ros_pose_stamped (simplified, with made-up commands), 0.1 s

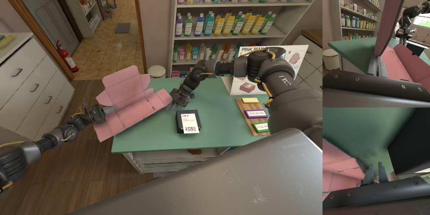R 504 -208 44, -16 62 -77, -97 -26 0, 12. L 624 97 55, 26 -96 -7, -96 -26 0, 3. Base. Camera 119 -24 660, 55 -19 -81, -32 -95 0
right_pose: {position: {x: 0.5042, y: -0.2079, z: 0.0445}, orientation: {x: -0.745, y: 0.573, z: 0.269, w: 0.209}}
right_gripper: {position: 0.0125}
left_pose: {position: {x: 0.6239, y: 0.0968, z: 0.0551}, orientation: {x: 0.582, y: -0.443, z: 0.541, w: 0.415}}
left_gripper: {position: 0.0026}
base: {forward: 0.0000, left: 0.0000, turn_left: 0.000}

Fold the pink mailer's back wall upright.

right_pose: {position: {x: 0.5051, y: -0.2083, z: 0.0446}, orientation: {x: -0.745, y: 0.573, z: 0.270, w: 0.208}}
right_gripper: {position: 0.0047}
left_pose: {position: {x: 0.6240, y: 0.0968, z: 0.0539}, orientation: {x: 0.582, y: -0.443, z: 0.541, w: 0.415}}
left_gripper: {position: 0.0000}
base: {forward: 0.0001, left: 0.0000, turn_left: 0.000}
